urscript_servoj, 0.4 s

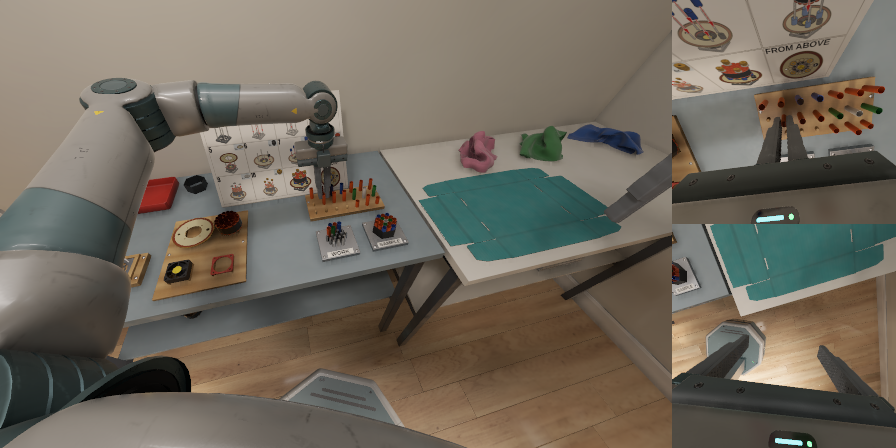R joints -9 126 18 115 125 -82 31, 447 -434 265, 0 0 -100, 0 -100 0, 128. L joints 96 31 -97 95 -85 86 -93, 634 149 58, 0 0 -100, 41 -91 0, 10. Torso joints 609. Base. Head 11 49. Camera 132 13 511, 64 12 -75, 19 -98 0
servoj([-0.1532, 2.1922, 0.3205, 2.0004, 2.1825, -1.4274, 0.5353]) # right
rq_move(0) # right
servoj([1.6792, 0.5482, -1.6966, 1.6613, -1.4853, 1.4939, -1.6151]) # left
rq_move(236) # left
set_torso([0.609])
set_base([0.000, 0.000, 0.0000])
set_head([0.1888, 0.8511])

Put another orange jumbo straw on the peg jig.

servoj([1.6841, 0.5484, -1.6954, 1.6636, -1.4870, 1.4963, -1.6127]) # left
rq_move(240) # left
set_base([0.000, 0.000, -0.0003])
